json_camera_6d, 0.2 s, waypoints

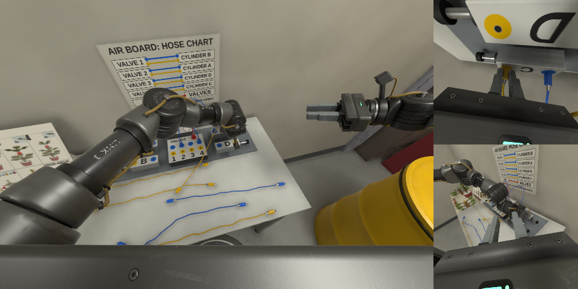R 283 -98 455, -90 -9 43, 34 -74 57, 28. L 70 -92 798, 0 -13 99, -100 -1 0, 14. Base. Head 0 53. Camera 648, 0 -61 -80
{"right": {"position": [0.283, -0.098, 0.455], "rotation": [-0.265, -0.663, -0.700, 0.344, -0.743, 0.574], "gripper": 0.028}, "left": {"position": [0.070, -0.092, 0.798], "rotation": [-0.005, 0.992, 0.127, -1.000, -0.006, 0.004], "gripper": 0.014}, "base": [0.000, 0.000, 0.000], "head": [0.002, 0.919]}

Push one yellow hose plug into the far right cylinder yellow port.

{"right": {"position": [0.282, -0.097, 0.455], "rotation": [-0.266, -0.661, -0.702, 0.345, -0.745, 0.570], "gripper": 0.028}, "left": {"position": [0.070, -0.093, 0.797], "rotation": [-0.005, 0.991, 0.132, -1.000, -0.006, 0.008], "gripper": 0.025}, "base": [0.000, 0.000, 0.000], "head": [0.002, 0.919]}
